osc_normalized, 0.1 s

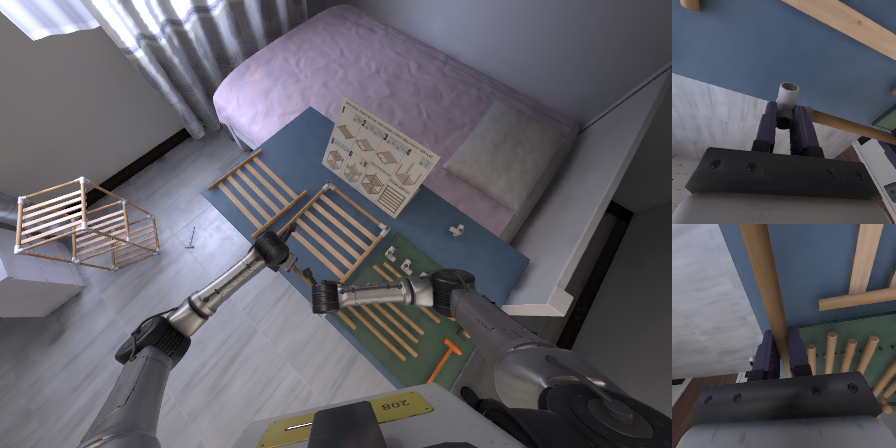R 251 13 73, 0 0 -100, 61 -79 0, 14. L 405 137 92, -2 -1 -100, -67 -74 2, 20. Base. Camera 215 -10 875, 36 -6 -93, -17 -98 0

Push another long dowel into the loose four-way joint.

[0.000, 0.000, 0.000, 0.000, 0.000, 0.000, 0.99, 0.001, -0.010, 0.004, -0.009, 0.000, -0.080, 1.00, 0.000, 0.000, 0.000]
